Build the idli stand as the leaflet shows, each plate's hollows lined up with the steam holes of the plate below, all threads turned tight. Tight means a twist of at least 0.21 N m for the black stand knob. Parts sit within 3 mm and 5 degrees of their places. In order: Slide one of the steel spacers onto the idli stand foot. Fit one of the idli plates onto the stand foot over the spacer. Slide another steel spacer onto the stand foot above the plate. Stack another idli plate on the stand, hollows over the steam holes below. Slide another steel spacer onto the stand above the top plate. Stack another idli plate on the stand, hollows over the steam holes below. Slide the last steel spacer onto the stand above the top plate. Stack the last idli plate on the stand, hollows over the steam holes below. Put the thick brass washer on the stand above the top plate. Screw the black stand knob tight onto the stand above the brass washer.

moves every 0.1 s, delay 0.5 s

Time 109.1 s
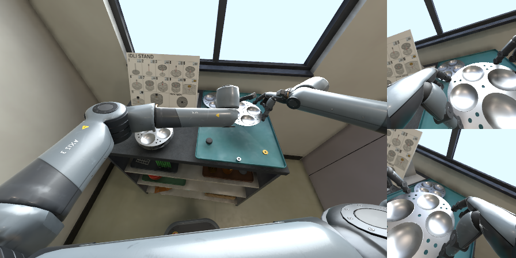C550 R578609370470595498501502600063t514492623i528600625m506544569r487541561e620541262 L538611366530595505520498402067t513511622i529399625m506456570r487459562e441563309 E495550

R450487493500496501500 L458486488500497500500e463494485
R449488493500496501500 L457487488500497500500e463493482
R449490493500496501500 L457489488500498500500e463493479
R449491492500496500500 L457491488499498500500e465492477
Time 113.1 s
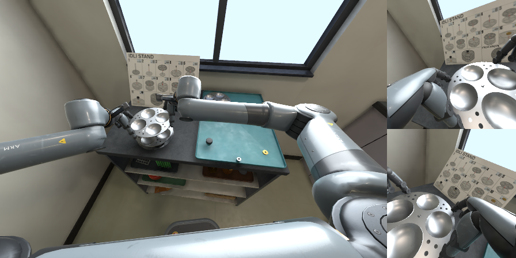C550 R470605358471595488474504596063t512491623i528599625m506544569r487541561e577567310 L432606344528596509546495411066t513511622i529398624m506456569r487459562e369541250 E495550

R497507498 L503506500
R497505499 L504505501
R497504499 L504504500
R497504498 L503505500
R497507498 L504507500
R497510498 L504510500
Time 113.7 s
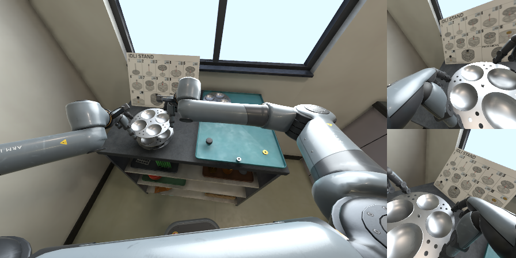C550 R470606358471595488474504596063t512492623i528599625m506544569r487541561e577568309 L432607344528596509546495411066t513510622i529399624m506456569r487459562e369542250 E495550

R497512498 L504512500
R497512498 L504512500
R497510498 L504509500
R497507498i500496501 L503507500t502497501i500505501
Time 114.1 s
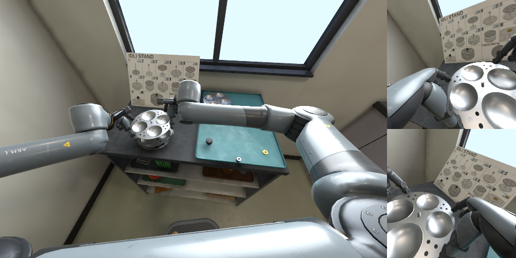C550 R470609358471595488474505596063t512491623i528599625m506544569r487541561e577569309 L432610344528596509546495411066t513510622i529398624m506456569r487459562e369543251 E495550

R498504498t504503501i500498500m500500502r500499501 L502503499t501499500i500502500
R500501499t504499500i500503500m500500504r500499503 L501501499t500501500i500499500
R502500500t504496499i500506499m500500506r500499505 L499499498i500499500
R504499501t504496499i501505499 L497499498t500502500i500499501
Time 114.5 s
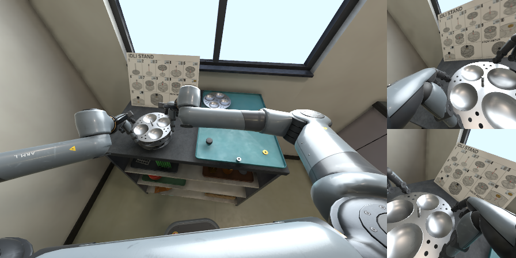C550 R470614358471595488474504596063t512491623i528599625m506544569r487541561e577572308 L432615344528596509546495411066t513510622i529398624m506456569r487459562e369546252 E495550

R506499503t503496499e505495500 L495500497t500503499i500498500
R508500503t501498500 L493500496t501502499i501496499m500500501r500500501
R506500502 Lt502501500i500498499m500500503r500501503
Rt500501500 L498499499t503499501m500500504r500501504
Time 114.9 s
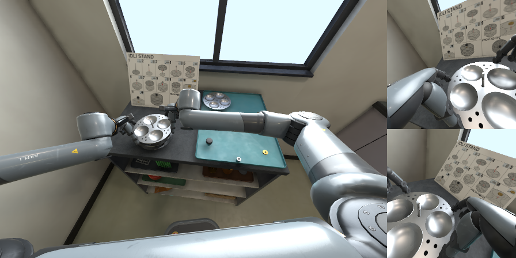C550 R470616358471595488474504596064t513491623i528600625m506544570r487541562e577573308 L432617344528596509546495411068t513511622i529398624m506456569r487459562e369547252 E495550

Lt503499501i500501501m500500504
Lr500500502
R500499500 L499499500m500500502
R503491501 L497492499t501500500r500500501
